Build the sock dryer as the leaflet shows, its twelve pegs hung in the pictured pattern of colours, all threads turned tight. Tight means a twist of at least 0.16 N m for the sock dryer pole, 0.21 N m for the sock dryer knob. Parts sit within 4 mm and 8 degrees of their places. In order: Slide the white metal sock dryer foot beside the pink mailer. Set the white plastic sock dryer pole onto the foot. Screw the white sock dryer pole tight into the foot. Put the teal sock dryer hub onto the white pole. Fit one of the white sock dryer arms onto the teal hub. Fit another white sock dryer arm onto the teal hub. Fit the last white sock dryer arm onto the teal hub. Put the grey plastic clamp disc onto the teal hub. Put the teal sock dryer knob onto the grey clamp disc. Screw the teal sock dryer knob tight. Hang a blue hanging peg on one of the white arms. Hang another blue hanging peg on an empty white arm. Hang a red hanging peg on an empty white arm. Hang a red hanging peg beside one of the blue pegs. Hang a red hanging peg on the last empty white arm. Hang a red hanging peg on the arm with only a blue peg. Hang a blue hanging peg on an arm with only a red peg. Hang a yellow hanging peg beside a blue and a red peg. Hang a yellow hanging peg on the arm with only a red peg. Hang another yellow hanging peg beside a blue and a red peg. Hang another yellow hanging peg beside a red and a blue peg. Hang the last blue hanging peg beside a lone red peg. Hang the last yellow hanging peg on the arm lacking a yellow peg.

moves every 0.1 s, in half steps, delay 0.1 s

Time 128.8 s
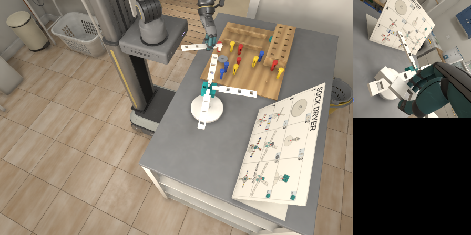C560 R519659424486599491519494402022t513521604i518556605m504556605e457587494

R436496365488542503500
R438504368486542503500
R441512378486538503500
R456530408490530501500
R473544443494518501500
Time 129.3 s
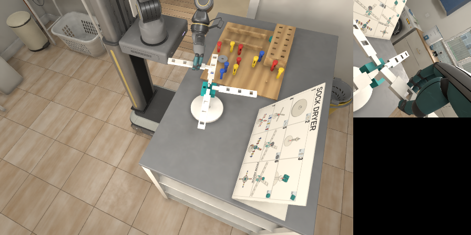C560 R506658397481597488489486402022t513521604i518556605m504556605e463587479

R489540473
hold
R500508498498500500500t500509498i499494498
R502502500
hold
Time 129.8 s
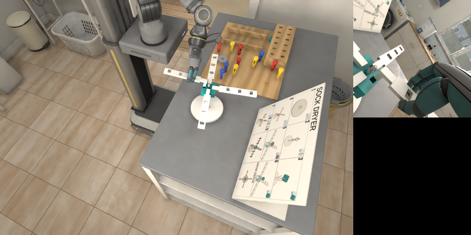C560 R503664389479597488481483403022t513521604i518556605m504556605e465589471

hold
R500504496500498502500
R501508494500496504500
R498510496
R500510498
